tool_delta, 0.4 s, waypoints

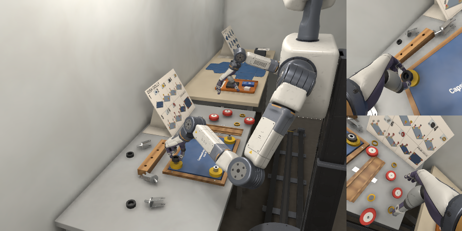R 301 661 1654, 23 97 -9, -90 24 35, 96, tips 15 -12 123, 21 106 124, 4 106 125, -13 107 122, -28 104 102. L -19 776 1150, 0 100 0, 89 0 -45, 19, tips 15 -23 124, 15 -70 125, 7 -45 63, -10 -42 56, -22 -41 51. Base. Camera 847, -2 44 90, 100 4 0

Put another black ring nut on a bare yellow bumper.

R500500500500500500500 L500500510500500499485t501481495i503518495m500500500r499500501l500500500 B500500500
